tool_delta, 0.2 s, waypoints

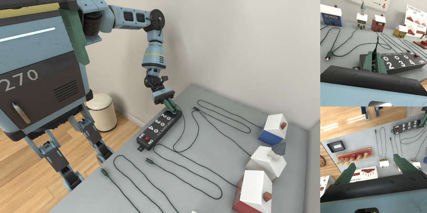R -156 106 184, 0 100 0, 61 -1 79, 110. L 75 518 556, 52 20 -83, -85 0 -53, 11. Base. Camera 1390, 1 67 74, 100 -2 0

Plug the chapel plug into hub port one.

R499501500500500500500 L491499503500498500489 B500500500
